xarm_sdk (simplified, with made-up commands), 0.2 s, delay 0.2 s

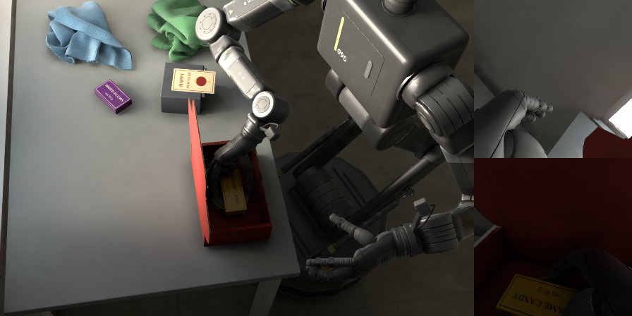R 398 33 802, 20 54 -82, 94 -35 0, 67, tips 15 5 125, 24 88 125, 6 87 125, -10 40 68, -21 39 58. L 355 312 997, 52 -79 -31, -84 -54 -3, 96, tips 15 12 123, 21 -106 124, 4 -106 125, -13 -107 122, -28 -104 102. Base. Camera 802 593 2057, -31 -43 -85, -87 49 7
right.set_servo_cartesian([398.2, 33.2, 802.2, 180.0, -35.2, 69.7])
right.set_gripper_position(595)
right.move_thumb(15.3, 5.4, 124.6)
right.move_index(23.7, 87.7, 125.4)
right.move_middle(6.4, 87.5, 125.3)
right.move_ring(-10.2, 40.5, 68.0)
right.move_little(-21.3, 38.9, 57.9)
left.set_servo_cartesian([354.7, 311.6, 997.0, -174.5, -71.7, -62.5])
left.set_gripper_position(850)
left.move_thumb(15.0, 12.0, 123.1)
left.move_index(21.1, -105.6, 124.2)
left.move_middle(4.0, -106.2, 125.3)
left.move_ring(-12.6, -106.9, 121.5)
left.move_little(-28.1, -104.4, 102.2)
base.move(0.0, 0.0, 0.0)

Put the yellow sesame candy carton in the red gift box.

right.set_servo_cartesian([398.7, 33.7, 810.7, 180.1, -35.3, 69.7])
right.set_gripper_position(596)
right.move_thumb(15.1, 5.5, 124.6)
right.move_index(23.7, 87.9, 125.4)
right.move_middle(6.4, 87.7, 125.4)
right.move_ring(-10.0, 40.1, 70.4)
right.move_little(-21.4, 38.7, 59.1)
left.set_servo_cartesian([354.8, 311.6, 997.0, -174.7, -71.6, -62.3])
base.move(0.0, 0.1, 0.0)
